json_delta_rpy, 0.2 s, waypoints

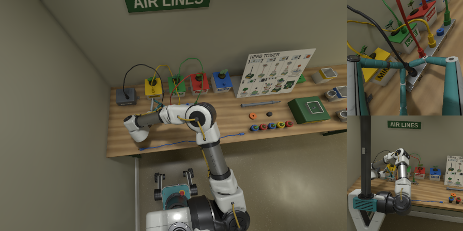R 713 15 59, 77 -48 -43, -56 -19 -80, 9, tips 0 -9 165, 12 10 169, -8 -3 164. Base. Camera 313 -9 849, 36 -4 -93, -12 -99 0

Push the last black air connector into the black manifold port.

{"arm": {"position": {"x": -1.8, "y": 1.5, "z": -5.2}, "rotation": {"roll": 0.0, "pitch": 0.1, "yaw": 0.0}, "grip": 0.06, "thumb": {"thumb_x": 0.0, "thumb_y": 18.0, "thumb_z": -12.0}, "index": {"index_x": -29.0, "index_y": -19.0, "index_z": -25.0}, "middle": {"middle_x": 23.0, "middle_y": -5.0, "middle_z": -14.0}}}
